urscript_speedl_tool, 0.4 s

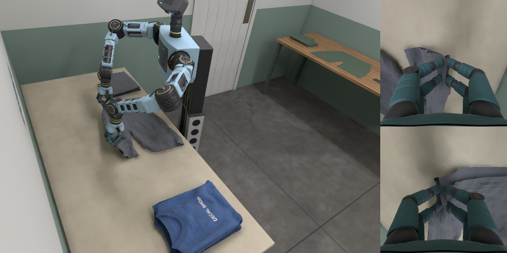R -428 1040 1400, -9 99 -6, 88 11 46, 0, tips 18 -10 128, 19 6 127, -19 8 128, -19 -8 128. L -283 996 1016, -9 99 -6, -88 -11 -47, 0, tips 19 10 128, 19 -6 127, -19 -8 128, -19 8 128. Base. Camera 1148, 7 64 77, 99 -12 0

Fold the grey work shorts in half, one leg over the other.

speedl(in_tool([-0.001, 0.012, -0.007, 0.03, -0.01, 0.03]), a=5) # right
rq_move(255) # right
set_thumb([0.000, 0.000, 0.000]) # right
set_index([0.000, 0.000, 0.000]) # right
set_middle([0.000, 0.000, 0.000]) # right
set_ring([0.000, 0.000, 0.000]) # right
speedl(in_tool([0.001, -0.020, -0.014, -0.06, 0.00, 0.04]), a=5) # left
rq_move(255) # left
set_thumb([0.000, 0.000, 0.000]) # left
set_index([0.000, 0.000, 0.000]) # left
set_middle([0.000, 0.000, 0.000]) # left
set_ring([0.000, 0.000, 0.000]) # left
set_base([0.000, 0.000, 0.000])
